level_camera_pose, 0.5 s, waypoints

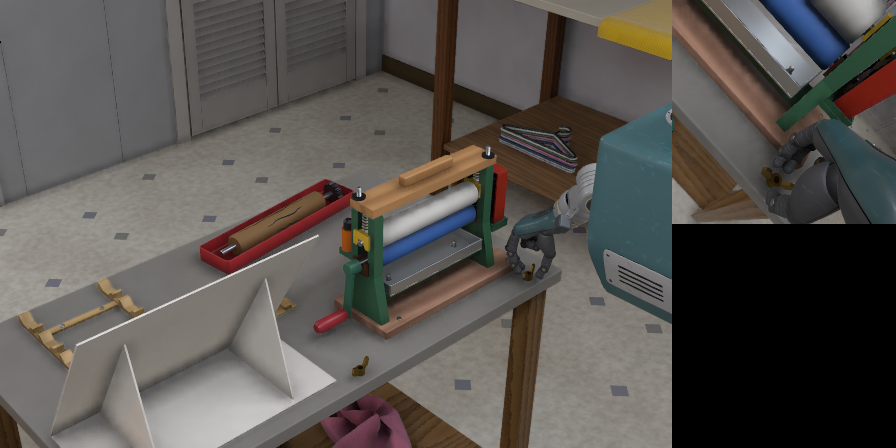R 358 1094 1666, 0 100 0, -83 0 55, 25, tips 15 26 124, 24 65 126, 7 66 125, -10 40 66, -21 39 60. Base. Camera 1116, 0 51 86, 100 1 0
R589774666500600500417500555025t500500500i500500500m500500500r500500500l500500500 B500500500

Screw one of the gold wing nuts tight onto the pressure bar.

R589775666500600500417500556008t500507500i500489500m500490500r499500500
